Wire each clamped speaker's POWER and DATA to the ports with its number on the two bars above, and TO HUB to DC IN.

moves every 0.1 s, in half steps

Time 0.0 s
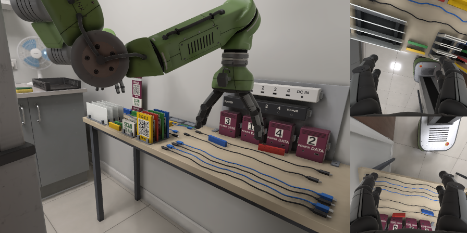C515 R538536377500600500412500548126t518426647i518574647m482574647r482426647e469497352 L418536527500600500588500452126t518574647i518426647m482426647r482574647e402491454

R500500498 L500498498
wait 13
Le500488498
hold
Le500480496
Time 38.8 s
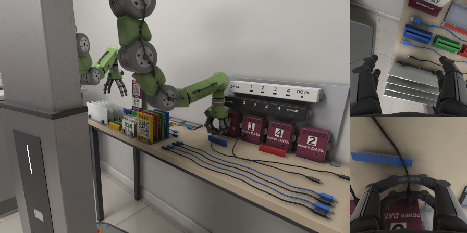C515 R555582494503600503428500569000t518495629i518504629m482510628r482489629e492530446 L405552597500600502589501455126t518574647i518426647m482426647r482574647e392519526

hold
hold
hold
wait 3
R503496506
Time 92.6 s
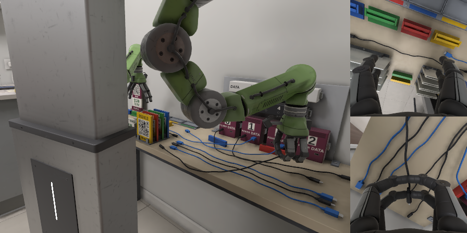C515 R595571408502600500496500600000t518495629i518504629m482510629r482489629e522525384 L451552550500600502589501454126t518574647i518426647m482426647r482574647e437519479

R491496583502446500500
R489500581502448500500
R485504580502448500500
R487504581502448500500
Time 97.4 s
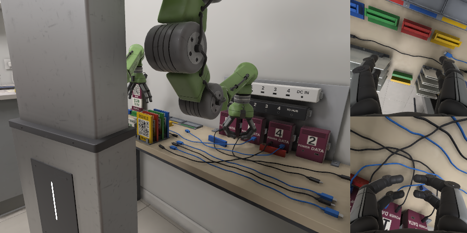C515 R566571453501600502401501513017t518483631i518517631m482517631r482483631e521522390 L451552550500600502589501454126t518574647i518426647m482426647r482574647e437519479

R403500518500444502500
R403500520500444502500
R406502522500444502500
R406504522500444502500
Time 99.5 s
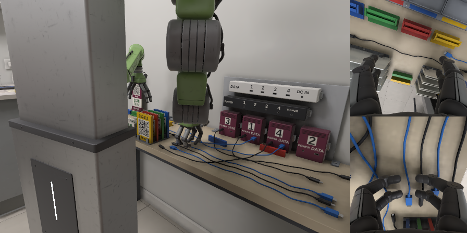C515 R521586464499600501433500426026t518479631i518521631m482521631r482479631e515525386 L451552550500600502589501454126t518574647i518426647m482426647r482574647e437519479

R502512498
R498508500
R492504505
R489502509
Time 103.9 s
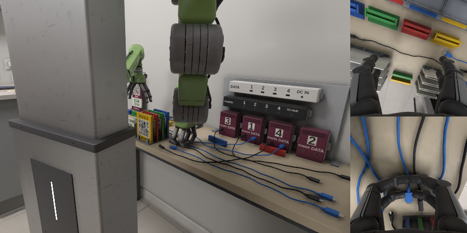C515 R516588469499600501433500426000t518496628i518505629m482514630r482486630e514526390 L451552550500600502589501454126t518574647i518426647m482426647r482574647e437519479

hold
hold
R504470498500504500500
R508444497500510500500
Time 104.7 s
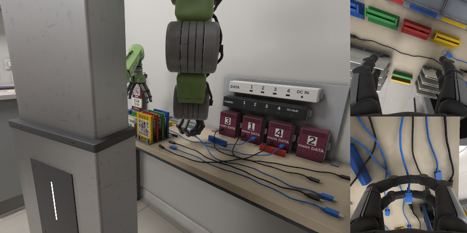C515 R524575468499600502411500455000t518496629i518505629m482514630r482486630e515523391 L451552550500600502589501454126t518574647i518426647m482426647r482574647e437519479

R544482498500558500500
R546488500500556500500
R550492502500556500500
R550494502500558500500
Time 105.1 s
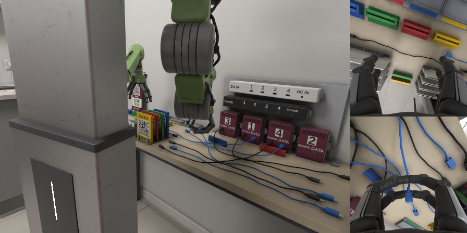C515 R534573469499600503400499497000t518496629i518505629m482514630r482486630e517524393 L451552550500600502589501454126t518574647i518426647m482426647r482574647e437519479

R550494502500558498500
R549494504498556498500
R551496508500556500500
R553502513500556500500
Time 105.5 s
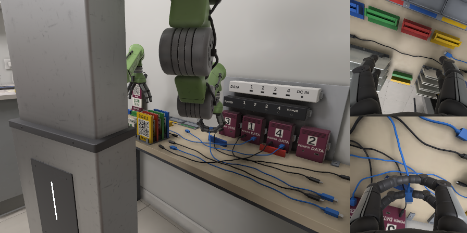C515 R543572470500600502406500534000t518496629i518505629m482514630r482486630e519524397 L451552550500600502589501454126t518574647i518426647m482426647r482574647e437519479

R561512527500556500500
R564524541502552500500
R561532551506538501500
R555534551508522501500
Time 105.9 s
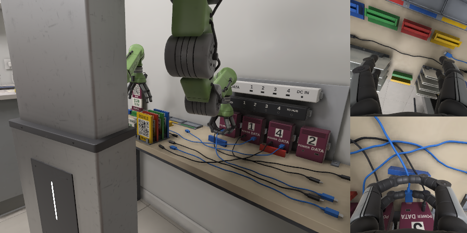C515 R558578480500600504426498567000t518496629i518505629m482514630r482486630e525524407 L451552550500600502589501454126t518574647i518426647m482426647r482574647e437519479

R544528540508510501500
R529520530
R513510515504500500500
hold
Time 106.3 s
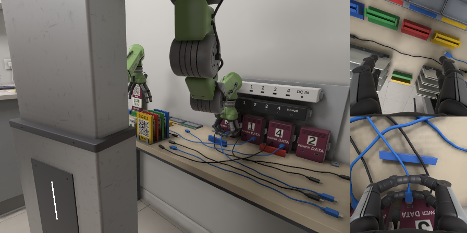C515 R564582486499600506428495569000t518496629i518505629m482514630r482486630e530523413 L451552550500600502589501454126t518574647i518426647m482426647r482574647e437519479

hold
hold
R500498498
hold
R504496504500496500500
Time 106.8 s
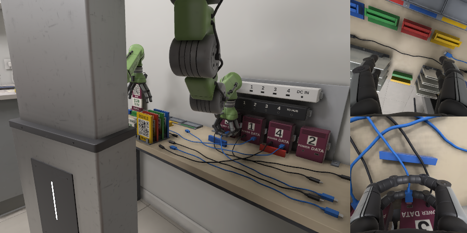C515 R564582486500600507428495569000t518496629i518505629m482514630r482486630e529523412 L451552550500600502589501454126t518574647i518426647m482426647r482574647e437519479

R507494511500494500500
R507496511
R505500506
R504502502
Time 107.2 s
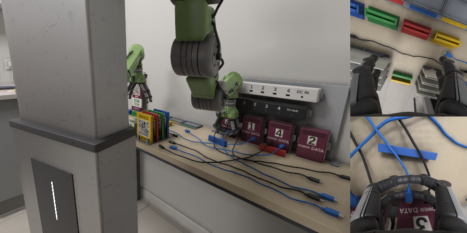C515 R565581488499600507426495567000t518496629i518505629m482514630r482486630e531522415 L451552550500600502589501454126t518574647i518426647m482426647r482574647e437519479

R504504502502500500500
R504500504
R506496505502500498500
R509496509504500496500
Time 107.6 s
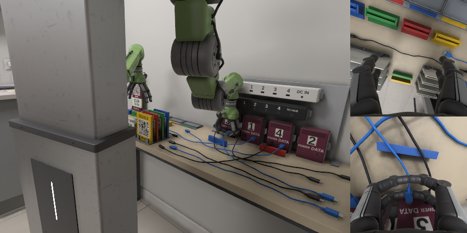C515 R565582489499600507426495567000t518496629i518505629m482514630r482486630e531522415 L451552550500600503589501454126t518574647i518426647m482426647r482574647e437519479

R511494511
R515494515504500496500
R518494519
R520492520
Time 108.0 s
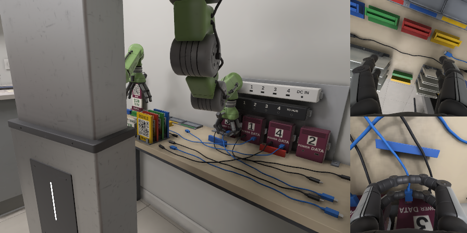C515 R566582489501600509426495567000t518496629i518505629m482513630r482485630e531522415 L451551550500600503589501454126t518574647i518426647m482426647r482574647e437518479

R522492520502502498500
hold
Rt501519484i500471475
Ri500471474m500472480
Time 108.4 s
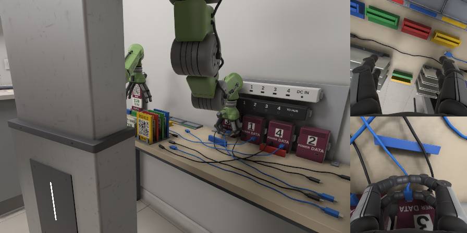C515 R567582490502600509426495567000t518495630i518506630m482512628r482486629e531522416 L451552550500600503589501454126t518574647i518426647m482426647r482574647e437518479

hold
R515490515
R518488519
R520488520
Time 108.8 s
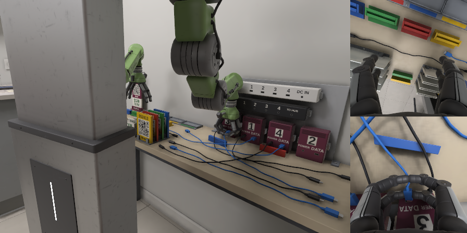C515 R567582490502600509426495567000t518495630i518506630m482512628r482486629e532522416 L451551550500600503589501454126t518574647i518426647m482426647r482574647e437518479

hold
hold
hold
hold
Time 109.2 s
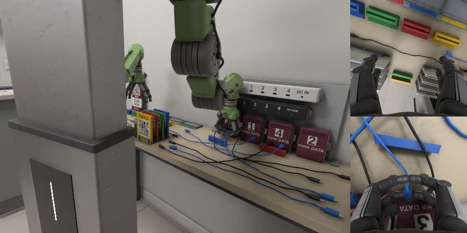C515 R567582490502600509426495567000t518495630i518506630m482512628r482486629e532522416 L451551550500600503589501454126t518574647i518426647m482426647r482574647e437518479

R518488519r500531478
hold
hold
hold
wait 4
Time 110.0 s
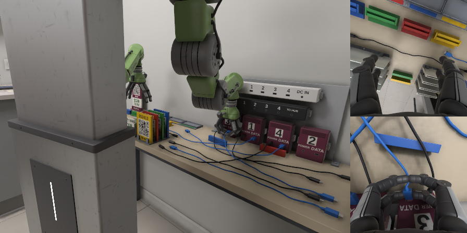C515 R567582490502600509426495567000t518495630i518506630m482512628r482486629e532522416 L451551550500600503589501454126t518574647i518426647m482426647r482574647e437518479

hold
hold
hold
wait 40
R505492506
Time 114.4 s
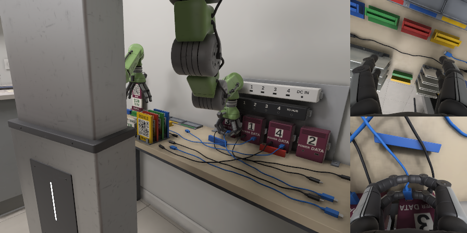C515 R567582491502600509426495567000t518495630i518505629m482512628r482486629e532522416 L451551550500600503589501454126t518574647i518426647m482426647r482574647e437518479

R495494494500502500500
R493498487496502504500t500520483i500471475m500472479r500531477
R490498481495500506500
R492496483
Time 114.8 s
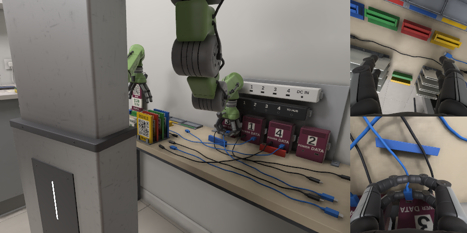C515 R566582489500600508427495568000t518495630i518505629m482512628r482486629e531522415 L451552551500600502589501454126t518574647i518426647m482426647r482574647e437519479

R495496488
hold
hold
hold
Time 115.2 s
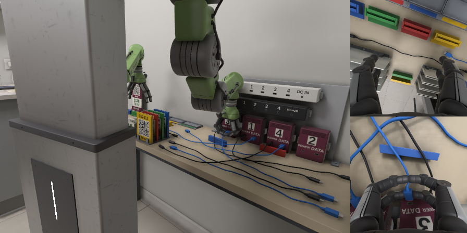C515 R565581487500600507427495568000t518495630i518505629m482512628r482486629e531523414 L451552550500600502589501454126t518574647i518426647m482426647r482574647e437519479

hold
hold
hold
hold
